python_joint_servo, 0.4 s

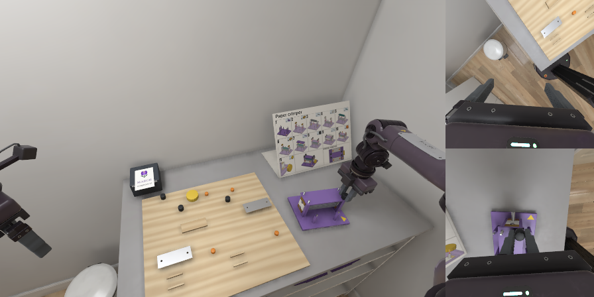R joints 62 68 -71 49 -77 -3 161, 446 -611 115, 0 0 -100, -100 5 0, 21. L joints 145 46 -139 111 -73 31 98, 453 270 351, 0 0 -100, -71 -70 0, 110. Torso joints 879. Base. Camera 137 -29 740, 73 -25 -64, -32 -95 0
right.servo_j([1.075, 1.188, -1.237, 0.850, -1.352, -0.046, 2.816])
right.gripper.move(0.021)
left.servo_j([2.524, 0.809, -2.429, 1.937, -1.274, 0.533, 1.707])
left.gripper.move(0.110)
torso.move(0.879)
base.move(0.000, 0.000, 0.000)

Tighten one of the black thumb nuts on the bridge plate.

right.servo_j([1.075, 1.186, -1.236, 0.846, -1.354, -0.046, 2.822])
right.gripper.move(0.036)
